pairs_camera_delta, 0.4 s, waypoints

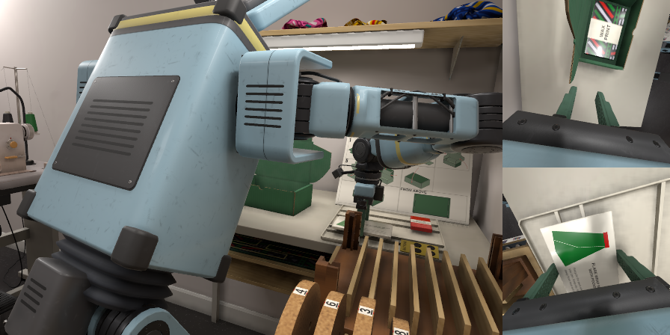R 307 158 922, -5 98 18, 42 -14 90, 105. L -57 -123 1286, 12 99 6, -52 12 -84, 35. Base. Camera 335, 5 -98 -17

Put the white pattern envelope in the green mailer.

R: position x=-26 y=-67 z=+48 rotation rx=+0.6 ry=+1.6 rz=+0.0 grip=-2 | L: position x=+0 y=+0 z=+0 | base forward=+0 left=+0 turn_left=+0.0
